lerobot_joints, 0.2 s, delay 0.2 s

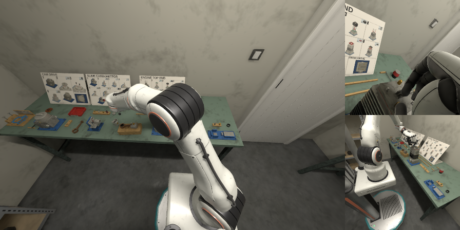R joints -52 29 94 -83 97 95, 557 303 1045, 18 -24 -95, 60 -74 30, 5, tips 24 48 155, 25 86 156, 9 61 105, -14 58 93, -30 55 84. Torso joints 571. Base. Head 3 49. Camera 18 163 1634, 65 3 -76, 5 -100 0
{"j1.pos": -51.7, "j2.pos": 29.4, "j3.pos": 94.1, "j4.pos": -82.5, "j5.pos": 96.7, "j6.pos": 94.6, "grip.pos": 3, "thumb_x.pos": 24.2, "thumb_y.pos": 47.6, "thumb_z.pos": 154.7, "index_x.pos": 25.1, "index_y.pos": 85.7, "index_z.pos": 156.4, "middle_x.pos": 9.2, "middle_y.pos": 61.4, "middle_z.pos": 105.5, "ring_x.pos": -14.2, "ring_y.pos": 57.5, "ring_z.pos": 93.4, "little_x.pos": -30.1, "little_y.pos": 55.4, "little_z.pos": 84.3, "t1.pos": 571.0, "forward.pos": 0.0, "left.pos": 0.0, "turn_left.pos": 0.0, "pan.pos": 3.0, "tilt.pos": 49.4}

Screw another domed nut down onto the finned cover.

{"j1.pos": -48.5, "j2.pos": 12.6, "j3.pos": 119.2, "j4.pos": -90.3, "j5.pos": 57.2, "j6.pos": 102.1, "grip.pos": 4, "thumb_x.pos": 24.3, "thumb_y.pos": 47.7, "thumb_z.pos": 154.7, "index_x.pos": 25.0, "index_y.pos": 85.3, "index_z.pos": 156.2, "middle_x.pos": 9.1, "middle_y.pos": 61.7, "middle_z.pos": 105.4, "ring_x.pos": -14.3, "ring_y.pos": 57.7, "ring_z.pos": 93.6, "little_x.pos": -29.5, "little_y.pos": 55.2, "little_z.pos": 84.8, "t1.pos": 570.9, "forward.pos": -0.1, "left.pos": -0.1, "turn_left.pos": 0.0, "pan.pos": 3.0, "tilt.pos": 49.4}
